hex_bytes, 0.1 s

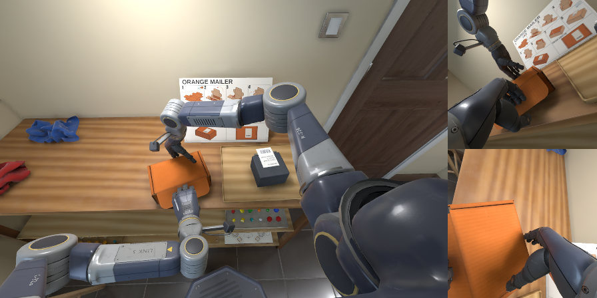R -160 552 433, 38 92 -10, -78 38 49, 96, tips 15 -10 124, 21 104 125, 4 104 125, -12 105 122, -28 103 103. L -115 593 278, -15 86 48, 25 50 -83, 30, tips 15 -24 124, 21 -69 125, 4 -69 125, -12 -70 122, -27 -72 109. Base. Head -21 49. Camera 1444, 0 75 66, 100 0 0

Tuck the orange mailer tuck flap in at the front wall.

8008008008008008000008008008008008008008008008008008008008008008008128A079E77D803804AC2800800800800800800800800800800800800800800800800800800800800
